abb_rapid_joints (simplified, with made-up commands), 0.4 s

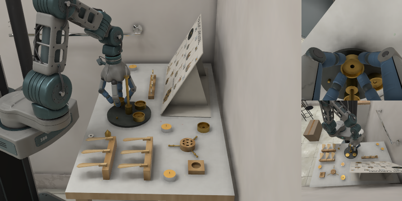R joints 0 -89 11 125 5 44 56, 258 305 48, 6 -1 -100, 87 49 5, 38, tips 0 -28 156, 30 0 157, 0 28 157, -27 0 157. Torso joints 577. Base. Camera 1058 -693 803, -47 72 -52, 85 53 -3
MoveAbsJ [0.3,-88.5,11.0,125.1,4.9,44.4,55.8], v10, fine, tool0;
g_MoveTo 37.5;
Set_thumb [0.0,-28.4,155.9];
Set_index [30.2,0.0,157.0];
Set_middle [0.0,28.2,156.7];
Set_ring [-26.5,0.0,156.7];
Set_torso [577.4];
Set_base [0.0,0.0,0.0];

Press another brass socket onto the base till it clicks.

MoveAbsJ [0.4,-87.9,12.3,125.2,4.3,43.2,55.6], v30, fine, tool0;
g_MoveTo 22.7;
Set_thumb [0.0,-2.4,142.4];
Set_index [-12.7,0.0,129.1];
Set_middle [2.0,-11.8,130.7];
Set_ring [13.4,0.0,130.8];
Set_base [0.1,0.0,0.0];
